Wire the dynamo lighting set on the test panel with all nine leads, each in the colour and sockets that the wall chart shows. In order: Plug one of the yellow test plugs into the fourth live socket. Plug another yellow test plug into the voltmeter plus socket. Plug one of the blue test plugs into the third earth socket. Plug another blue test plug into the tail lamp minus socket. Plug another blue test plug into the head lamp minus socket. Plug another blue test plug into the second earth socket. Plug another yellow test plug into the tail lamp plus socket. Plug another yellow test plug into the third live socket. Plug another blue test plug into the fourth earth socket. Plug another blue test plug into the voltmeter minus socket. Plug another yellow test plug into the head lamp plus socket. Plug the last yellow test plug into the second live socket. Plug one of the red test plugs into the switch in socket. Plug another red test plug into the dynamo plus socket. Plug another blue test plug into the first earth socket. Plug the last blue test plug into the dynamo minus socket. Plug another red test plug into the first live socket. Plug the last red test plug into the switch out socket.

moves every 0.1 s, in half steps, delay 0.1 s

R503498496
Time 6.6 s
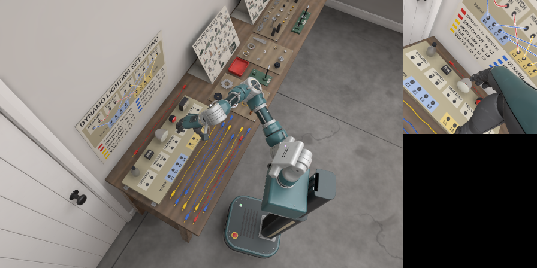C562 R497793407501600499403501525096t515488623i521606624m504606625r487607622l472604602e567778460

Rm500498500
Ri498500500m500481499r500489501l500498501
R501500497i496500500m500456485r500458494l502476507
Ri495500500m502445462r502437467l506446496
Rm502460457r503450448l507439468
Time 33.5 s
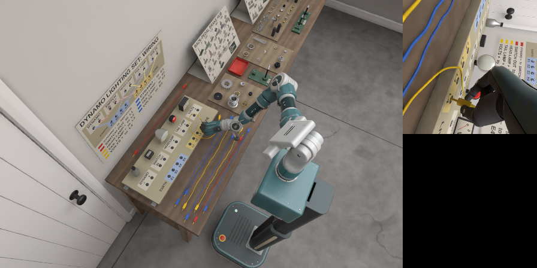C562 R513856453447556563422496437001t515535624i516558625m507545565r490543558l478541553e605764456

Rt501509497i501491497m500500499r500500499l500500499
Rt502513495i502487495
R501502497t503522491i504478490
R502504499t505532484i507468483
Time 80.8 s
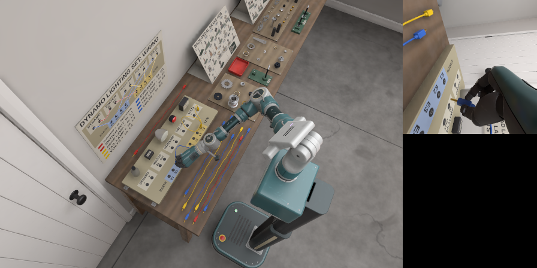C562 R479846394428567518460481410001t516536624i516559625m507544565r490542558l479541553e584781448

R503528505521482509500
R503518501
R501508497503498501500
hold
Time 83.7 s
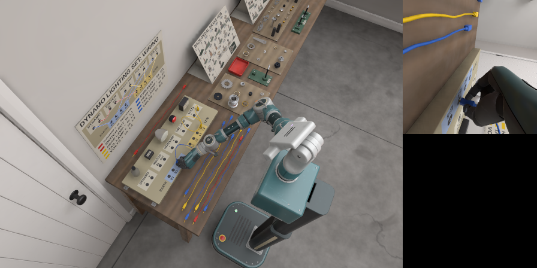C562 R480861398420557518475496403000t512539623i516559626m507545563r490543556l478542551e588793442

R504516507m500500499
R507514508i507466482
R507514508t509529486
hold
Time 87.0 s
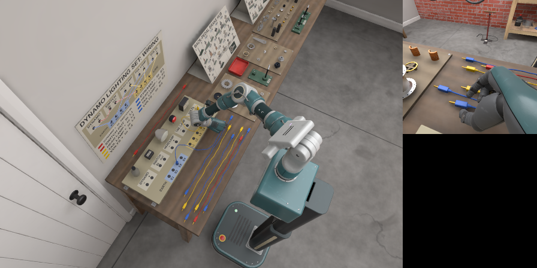C562 R541864462527581552588501453013t515527624i515567626m506544574r490540566l479539560e559768444

hold
R501500497
R501500497
R503502498500496500500
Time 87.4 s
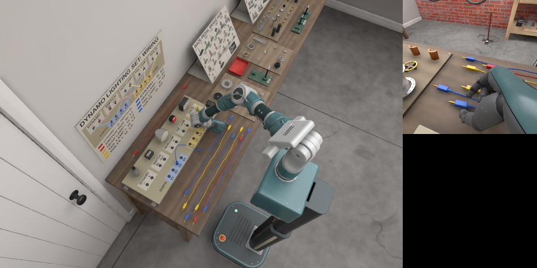C562 R541865462527581553589501454013t515527624i515567626m506544574r490540566l479539560e559769444

R509502500500494500500
R513502502500492500500
R511502503500492500500
R511502503499492498500
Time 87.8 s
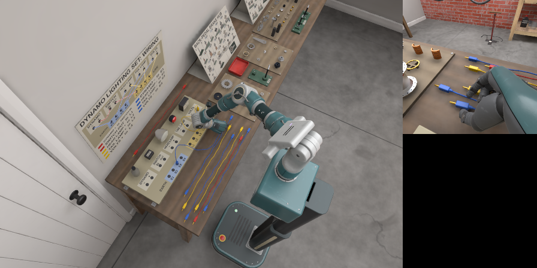C562 R543865463525581554591501458013t515527624i515567626m506544574r490540566l479539560e560768444

R511502503499492498500e512506505
R509506500500494500500e514512504
R505510497e511516499
R501510497
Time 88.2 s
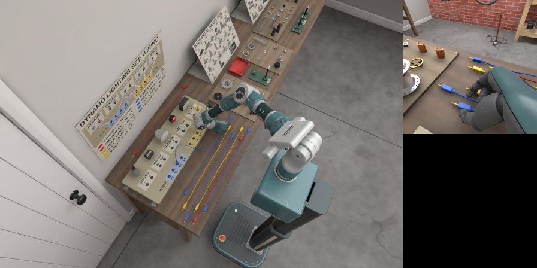C562 R544867464522581554592500462013t515527624i515567626m506544574r490540566l479539560e562769445

R499510498
R501510497
R503510496
R501510497
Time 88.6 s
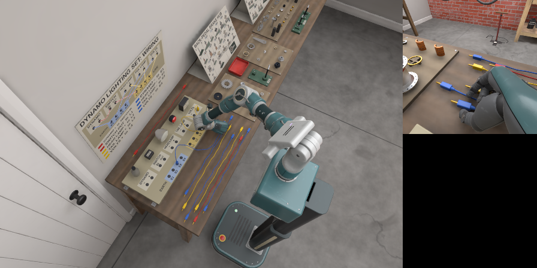C562 R544869464523581555592500462013t515527624i515567626m506544574r490540566l479539560e562772444

R501510497
R501498497
hold
hold
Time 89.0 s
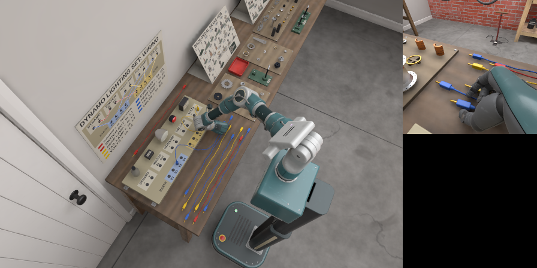C562 R544870464523581555593500462013t515527624i516567626m506544574r490540566l479539560e561773444

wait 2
Ri499499500
Rt500501501i499497500
Rt500504500i500495500
Rt500505500i501494500
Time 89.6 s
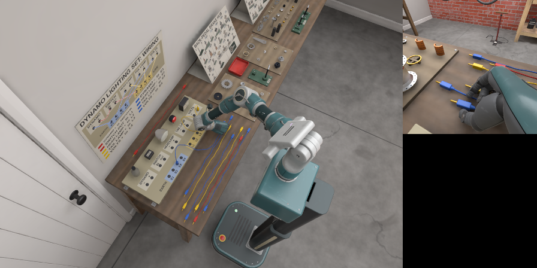C562 R545870464523581555592500462012t515527625i515566626m506544574r490540566l479539560e562772444

Rt500505500i501493500
Rt500504500i501493499
Rt500504500i501493499
Rt500505500i501493500
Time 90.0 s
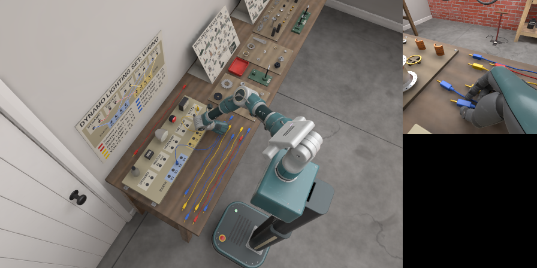C562 R544870464523581555592500462003t515533624i516559626m506544574r490540566l479539560e562772444

Rt500501499i500498499
Rt500509498i501491497m500500499r500500499l500500499
Rt501515495i502485494m500500497r500500497l501500497
Rt501518495i502483494
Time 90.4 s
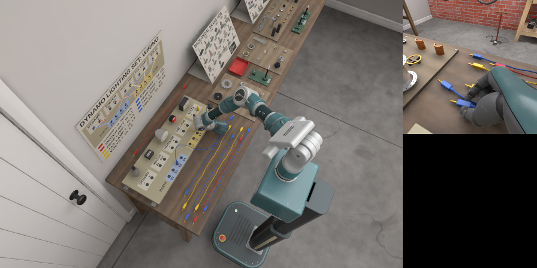C562 R544870464522581555592500462001t515534625i516557626m506544574r490540566l479539559e562772444

Rm500500497r500500497l501501497
R501500497m500500497r500500497l501500497
Rm500500497r500500497
Rm500500497r500500497l500500498
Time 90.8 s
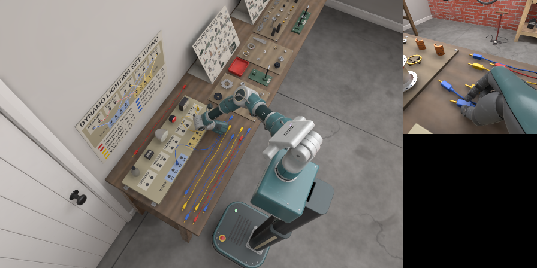C562 R544870464522581555592500462000t515535625i516557626m506544570r490540562l479539555e562772444

hold
Rm500500497r500501497l500500498
R501498497
R499486494497502504500m500500497l500501498
R497470490495504507500m500500497r499501498
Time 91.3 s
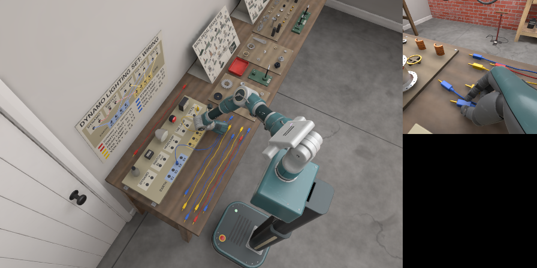C562 R544869464522581555592500462000t515535625i516557626m506544566r490541558l479539553e562772444

R488446486486514517500
R477430483475522530500
R459422484468530541500m500501499r500502499l500501499
R447428484466532546500
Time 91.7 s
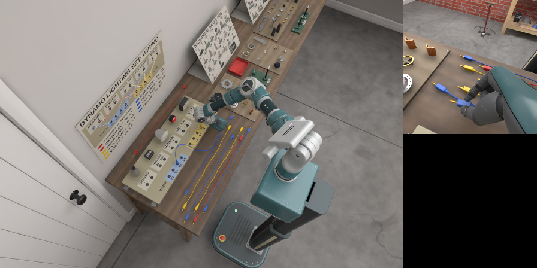C562 R540858461514590542587509451000t514535625i516557626m506544563r490542556l478541551e569764450

R436438483466532546500
R431446483465532545500
R425456485464534546500
R422462484465534547500
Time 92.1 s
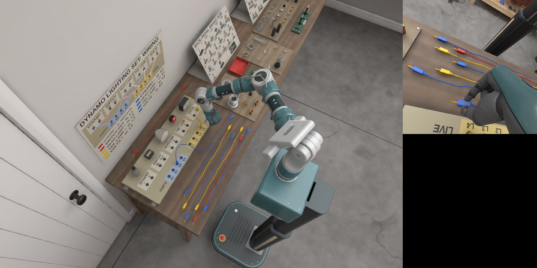C562 R526846457490598518568519429001t514535625i516557626m506545563r490543556l478542551e580757455

R421472482465532547500
R419478481465532547500
R416488481465532547500
R416498481465532547500
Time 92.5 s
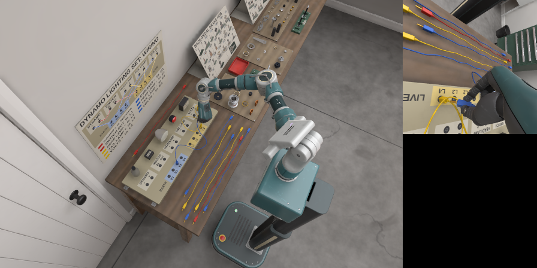C562 R507840453460592499542517411001t514535625i516557626m506545563r490543556l478542551e585759456

R419514479465532547500
R424530478466532546500
R444546481468530545500
R466558485471528539500
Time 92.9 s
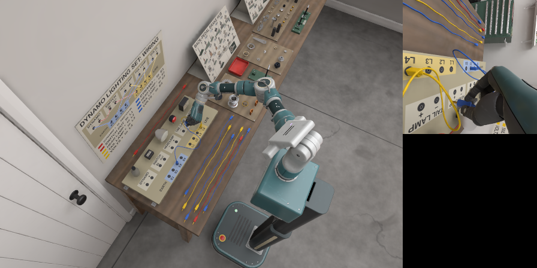C562 R489842450432573491517503401001t514535625i516557626m506545563r490543556l478542551e585769453

R487552489481520527500
R498538492490510515500
R502518495
R502508495
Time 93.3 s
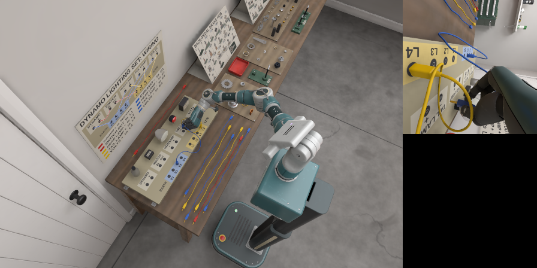C562 R486851449420559492505493400001t514535625i516557626m506545563r490543556l478542551e585782448

hold
hold
hold
hold
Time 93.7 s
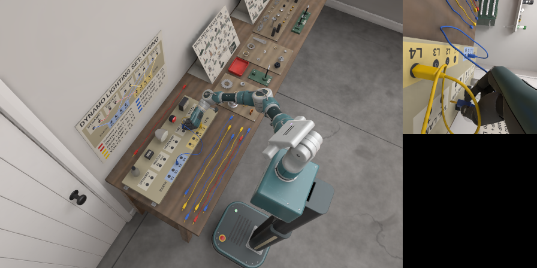C562 R486851449420559491505493400001t514535625i516557626m506545563r490543556l478542551e585783448

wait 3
R503502496499500503500
R505506497
R505510497497500502500
R503508498
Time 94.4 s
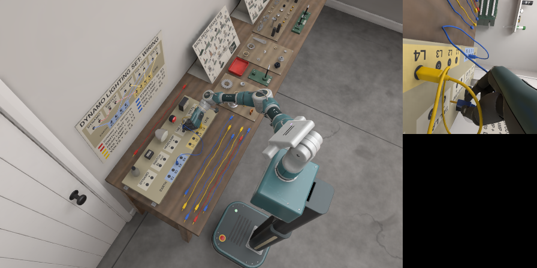C562 R486852449419558491505492400001t514535625i516557626m506545563r490543556l478542551e585783447

R503510496498500501500
R503510496
R500508496
R501506497
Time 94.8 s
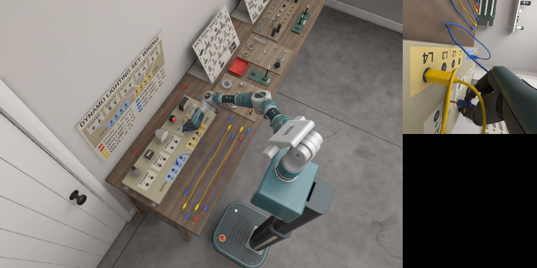C562 R487855449419557490506491401001t514535625i516557626m506545563r490543556l478542551e584785446

R501506497
hold
R503502496
hold
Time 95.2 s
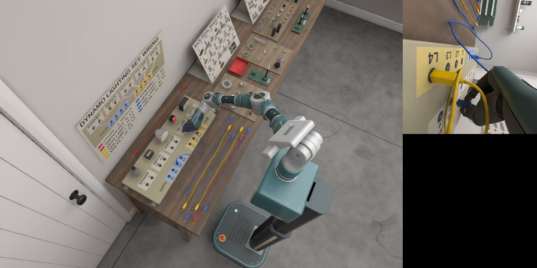C562 R487856449419557490505491401001t514535625i516557626m506545563r490543556l478542551e583786445

hold
hold
R500500500
Rt504525490i505475489m500499501r500500501l500500501
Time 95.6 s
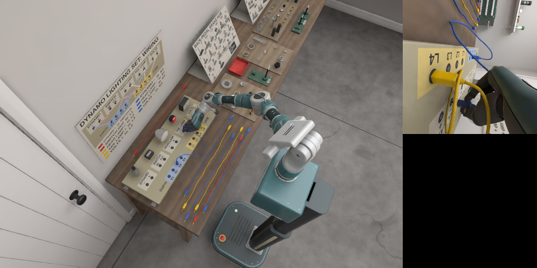C562 R487856449419557490505491401001t514535625i516557626m506545563r490543556l478542551e583786445

R500506500t505535483i507466481
R500512500t505535482i507465480
R501516502r500500499
R502520503m500501499
